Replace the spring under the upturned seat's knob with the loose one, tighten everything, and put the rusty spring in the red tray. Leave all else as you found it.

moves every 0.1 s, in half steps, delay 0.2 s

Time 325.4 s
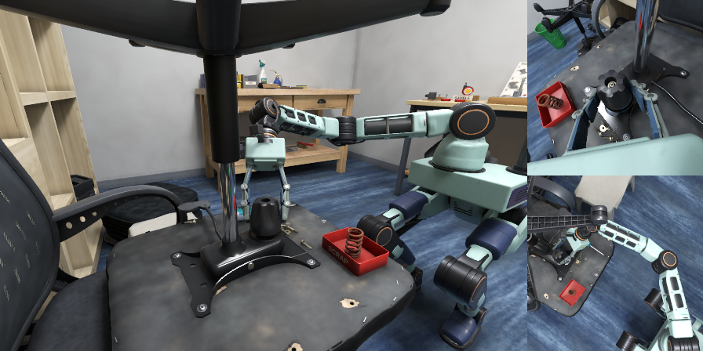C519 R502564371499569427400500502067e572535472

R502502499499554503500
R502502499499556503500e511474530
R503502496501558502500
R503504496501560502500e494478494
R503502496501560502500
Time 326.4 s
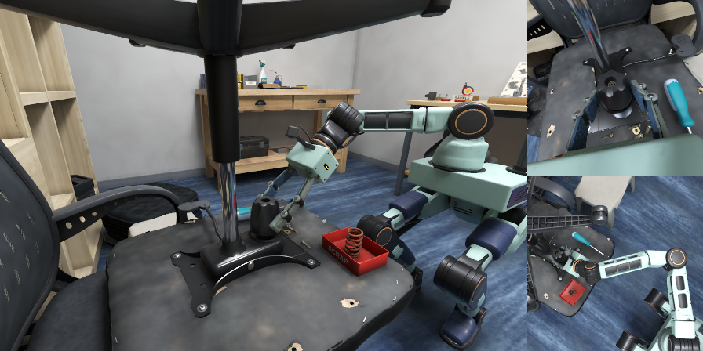C519 R504564369435568466453500589067e573527478

R498498496500550500500
R498498496498546501500
R498498496498540501500
R498498496498530501500
hold
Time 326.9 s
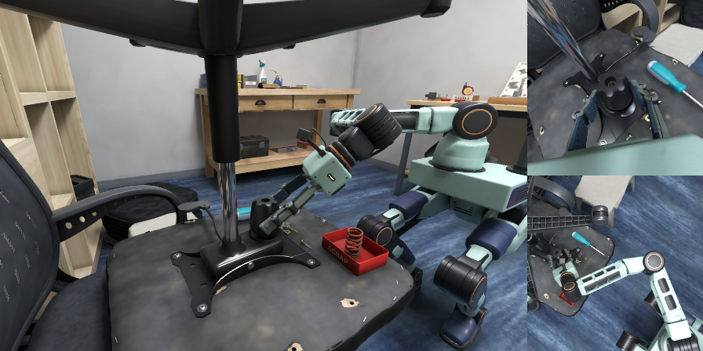C519 R504564368427568502502500600067e566525455

R497498499499504503510
hold
R497498499500500500500
hold
R501502502499490498500
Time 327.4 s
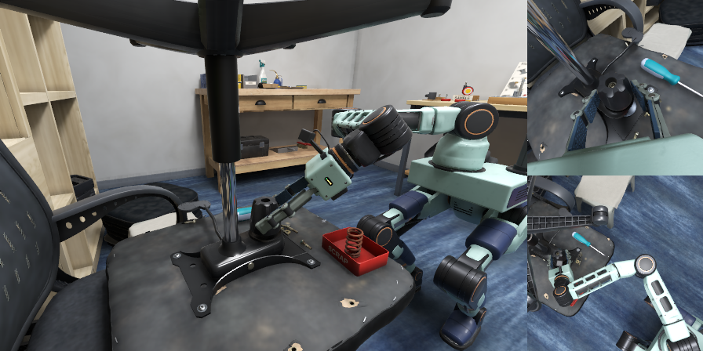C519 R504564368427568512516500599074e566524447

R502500504499474498500
R500500504500460496500
R499500503502450495500e514508583
R500502504502442495500
R500502504502438495500e526516588
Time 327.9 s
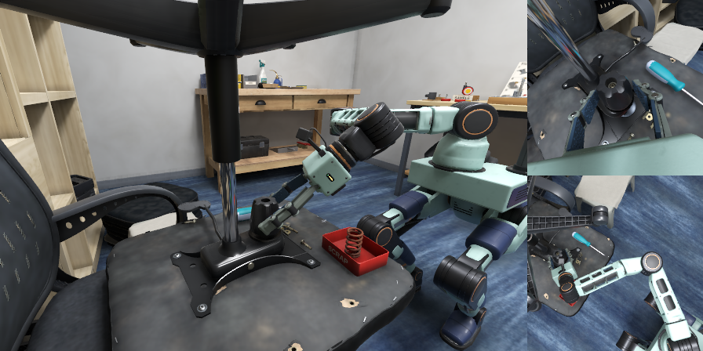C519 R504564368428569499498500600077e567524457

R498500505502434495500
R497502504501430497500
R497502504501430497500e527514560
R496500505499430498500e519524535
R496498505498430501500
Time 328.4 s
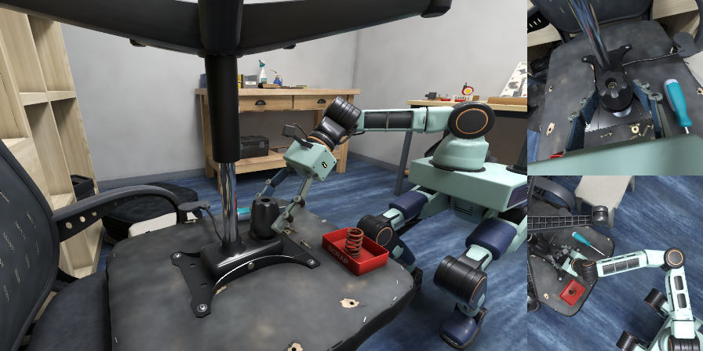C519 R503564369443572460442499581077e574527479

R493498504496432502500e502532495
R496500500496436502500e489532470
R497502499496438502500
R497500499496446502500
R497502499496452500500
